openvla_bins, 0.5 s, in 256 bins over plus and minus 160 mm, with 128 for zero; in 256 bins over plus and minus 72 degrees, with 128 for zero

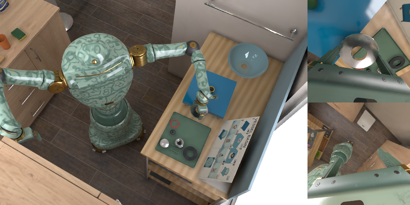R -630 200 1475, -2 42 91, -93 33 -17, 110. L 281 44 1836, -1 42 91, 6 91 -42, 108. Base. Camera 1808, 2 -42 -91

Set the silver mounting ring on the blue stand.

128 128 128 128 128 128 255 171 52 143 129 119 108 220 128 128 128
